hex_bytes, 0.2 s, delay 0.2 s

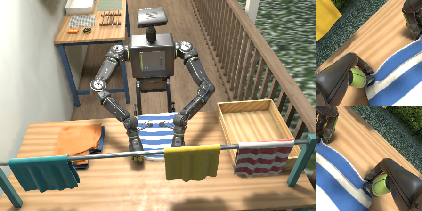R -135 1303 1018, 5 100 3, 22 1 -97, 1, tips 16 32 124, 21 48 125, 6 48 126, -13 47 122, -28 49 110. L 51 1301 1026, -6 100 3, 12 -2 99, 0, tips 16 -39 124, 21 -53 126, 8 -51 126, -13 -47 122, -28 -49 109. Base. Camera 2119, -2 66 75, 100 3 0

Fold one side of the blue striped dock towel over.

8177C175C7767DE7F8FFF8018107F980080080080080080080080080080080080081083A7698817E4807FFF800800800800800800800800800800800800800800800800800800
